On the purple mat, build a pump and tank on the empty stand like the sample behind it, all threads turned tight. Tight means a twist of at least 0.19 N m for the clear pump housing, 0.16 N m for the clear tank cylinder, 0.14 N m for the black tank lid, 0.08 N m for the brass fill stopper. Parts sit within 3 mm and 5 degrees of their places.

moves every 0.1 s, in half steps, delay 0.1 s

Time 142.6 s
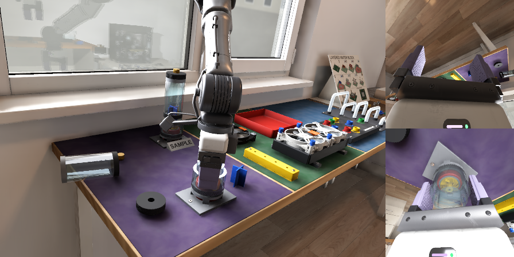C521 R519579379500600500529500596071e523480442 L594524296500600500401500511094e610474376

R502500499500570500500
R502500499
hold
hold
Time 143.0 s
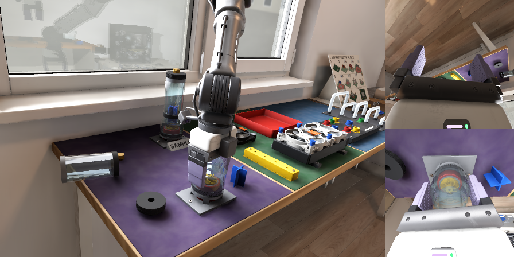C521 R519579380500600500566500575071e526480441 L593524296500600500401500511094e610474376

R502500499500500500512
hold
hold
hold
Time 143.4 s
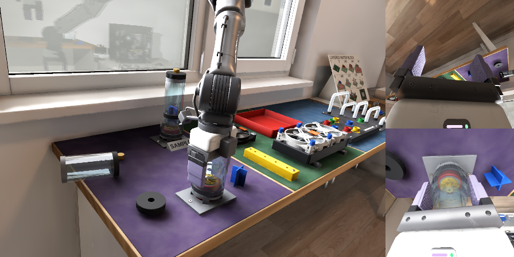C521 R519579380500600501567500575080e526480441 L593524296500600500401500511094e610474376

hold
hold
R501500498498474501500e476504504
R501500498498430501500
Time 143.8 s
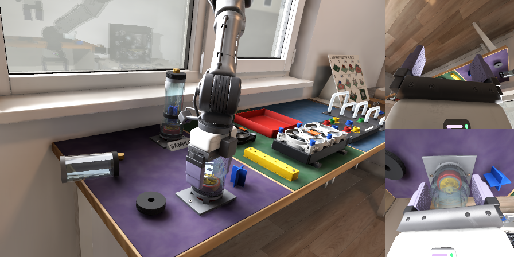C521 R520579379500600500561500579083e524480441 L594524296500600500401500511094e610474376

R498500501500398500500
R500500500502386499500
R500500500500386500500e420506495
R499500498499386498500
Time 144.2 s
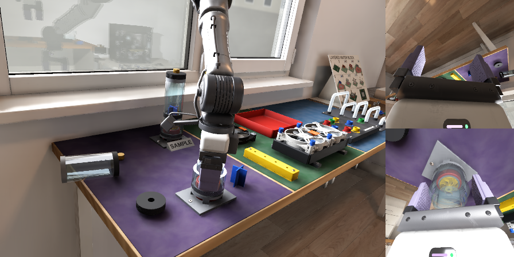C521 R520579379499600500488500599083e510481442 L593524296500600500401500511094e610474376

R498500501499386498500
R500500500500386500500
R502500499500386500500
R500500500502386499500
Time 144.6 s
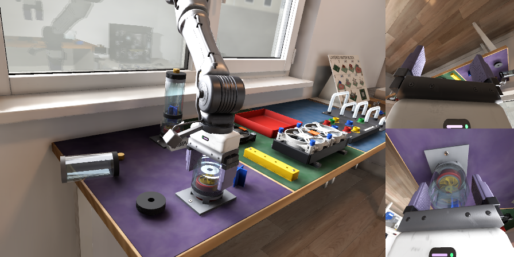C521 R520579380500600499418500557083e495481438 L593524296500600500401500511094e610474376

R500500500502388499500
R500500500500388500500e440490456
R500500500499386498500
R498500499502386499500
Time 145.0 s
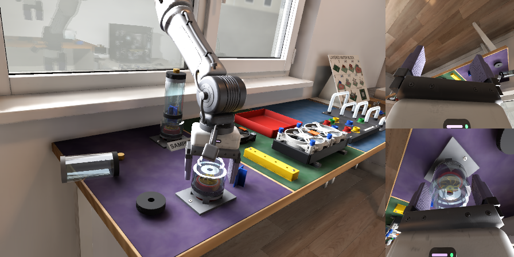C521 R520579380500600500402500478083e483479429 L593524296500600500401500511094e610473376

R499500498502386499500
R502498499500386500500
R500498500500386500500
R500500500500388500500
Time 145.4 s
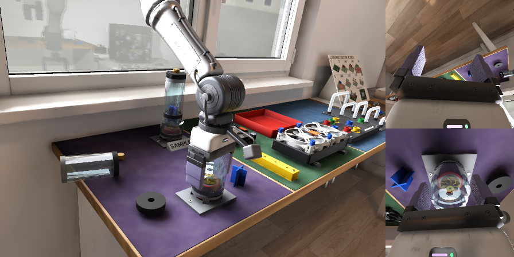C521 R520579380499600500451500413083e475477419 L593524296500600500401500511094e610473376

R501500498502388499500
R500500500502386499500
R500500500499386498500
R500500500500386500500
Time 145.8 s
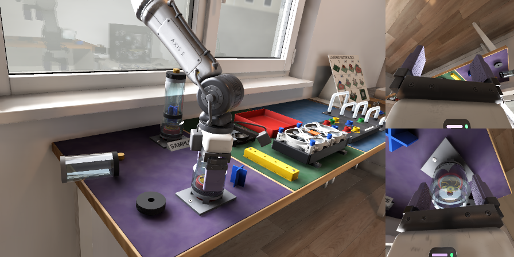C521 R520579380500600500531500405083e472474408 L593524296500600500401500511094e610473376

R500500500500386500500
R501500498500386500500
R500500500500388500500e500480438
R500500500502386499500
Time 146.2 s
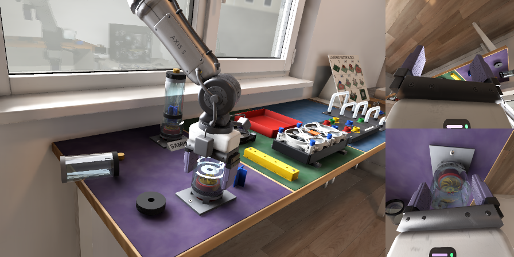C521 R520579380500600499591500459083e471470397 L593524296500600500401500511094e610474376

R500498500502386499500
R502498499500386500500
R501500502500386500500
R500500500500386500500e522482452
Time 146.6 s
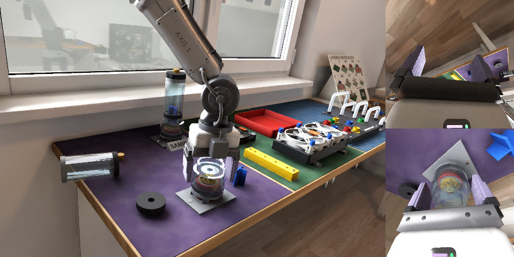C521 R520579380500600500591500541083e474466384 L593524296500600500401500511094e610474376

R499500498500388500500e521486461
R502500499500388500500
R500500500501412502484
R500498500500454500500
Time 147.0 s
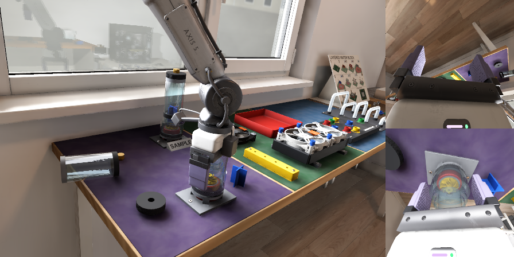C521 R520579379500600499538501593083e479462376 L593524296500600500401500511094e610474376

hold
R499500502
hold
hold
R502502499500502500495
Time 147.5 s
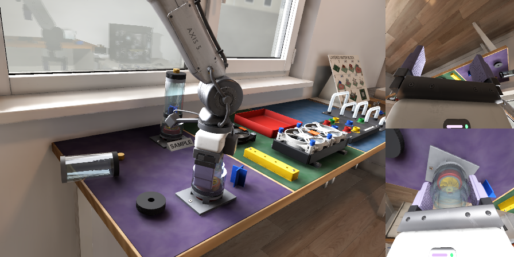C521 R519579379500600499533501594071e479462375 L593524296500600500401500511094e610474376

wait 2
R502502501502548499500
R502502501502596499500
R502502501502620499500
R502502499502622499500
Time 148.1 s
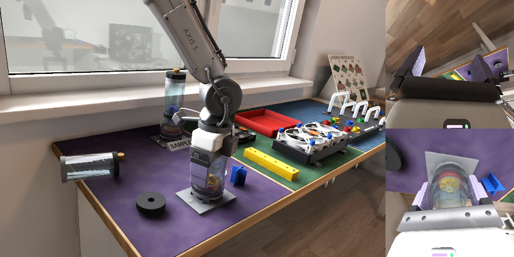C521 R519579380500600499570501572071e474465383 L593524296500600500401500511094e610474376

R502502499500620500500
R501502498500620500500
R499502498500622500500
R499502498500622500500
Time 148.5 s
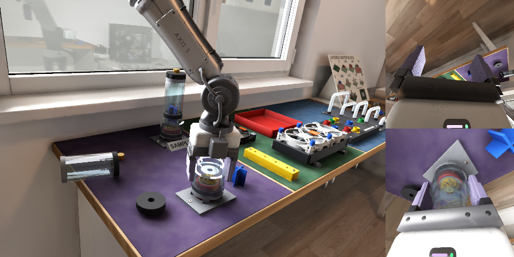C521 R520579380500600500600500493071e471469395 L593524296500600500401500511094e610474376

R499502498500620500500
R498502499500620500500
R498502499500622500500
R496502499500622500500
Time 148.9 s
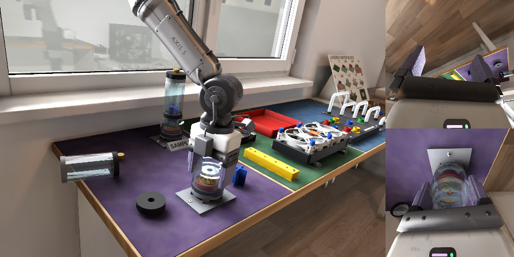C521 R520579380500600500559500419071e472473407 L594524296500600500401500511094e610474376

R496502499500620500500
R496502501500620500500
R496502501500620500500
R496502501500620500500
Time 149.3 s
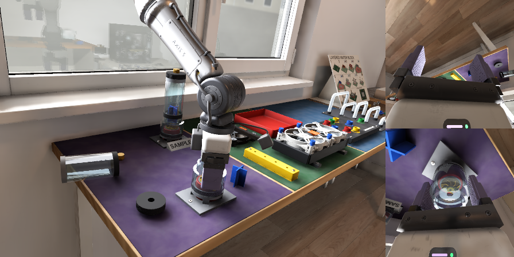C521 R520579379500600500476500403071e476477419 L594524296500600500401500511094e610474376

R497502503500620500500
R497502503500620500500
R497502503500620500500
R497502505500620500500
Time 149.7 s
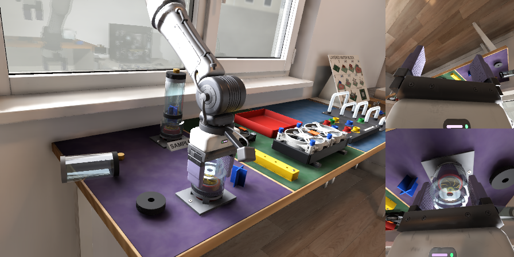C521 R520579379500600500410500456071e484480430 L593524296500600500401500511094e610474376

R497502505500620500500
R499502504500620500500e556506537
R499502504500620500500
R499502504500618500500
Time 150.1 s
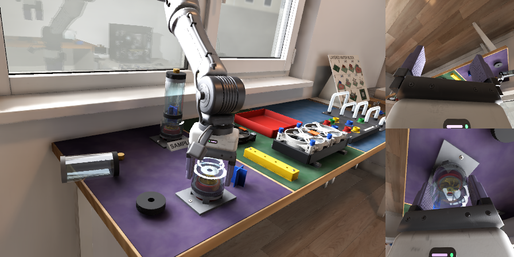C521 R520579379500600500409500541071e496481438 L593524296500600500401500511094e610473376

R501502504502618499500
R501502504502618499500
R501502504500606500500
R503502503500588500500
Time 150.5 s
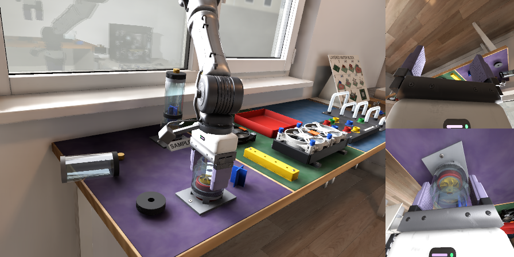C521 R519580379500600500470500595071e511481442 L593524296500600500401500511094e610473376

R503502503500576500500e544498501
R502502501500566500500
R502502501500554500500
R502502501500546500500
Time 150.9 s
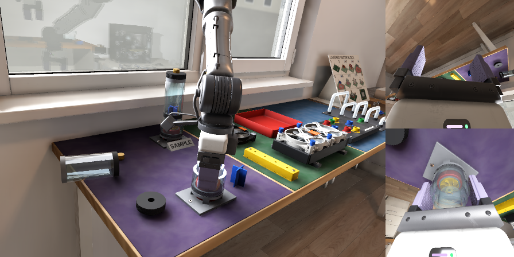C521 R519580379500600500523500597071e520480442 L593524296500600500401500511094e610473376

R502502501500536500500
R502502501500526500500
R502502499500518500500
R502502499500512500500
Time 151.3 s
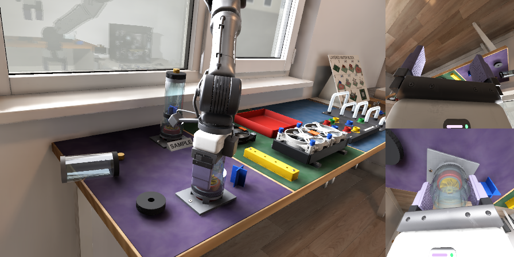C521 R519580379500600500545500589071e524480441 L593524296500600500401500511094e610473376

hold
hold
R502502499500500500512
hold
